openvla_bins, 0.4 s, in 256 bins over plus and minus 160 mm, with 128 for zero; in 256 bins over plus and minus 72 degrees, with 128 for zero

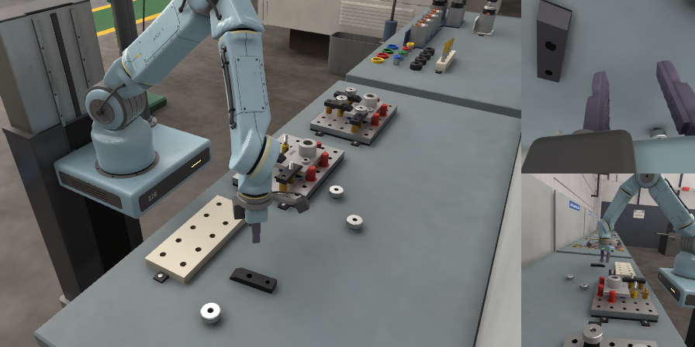R -10 126 889, 0 83 56, -16 -55 82, 42. Base. Camera 667, 0 -83 -56

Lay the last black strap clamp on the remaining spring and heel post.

122 175 90 128 171 157 148 128 128 128
